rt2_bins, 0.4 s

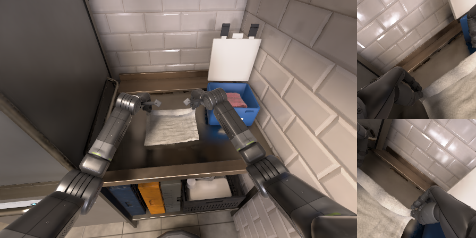R 667 -143 948, 25 10 -96, 96 12 26, 0, tips 16 39 125, 22 54 127, 2 48 126, -13 47 121, -28 49 109. L 669 83 948, 25 -10 -96, -96 12 -26, 0, tips 18 -37 125, 21 -53 126, 8 -50 126, -13 -47 122, -28 -49 110. Base. Head -6 46. Camera 74 -8 1476, 69 -7 -72, -10 -100 0

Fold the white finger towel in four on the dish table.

0 128 128 128 128 128 128 255 128 128 128 128 128 128 128 128 128 128 128 128 128 128 128 128 128 128 128 128 128 255 128 128 128 128 128 128 128 128 128 128 128 128 128 128 128 128 128 128 128 128
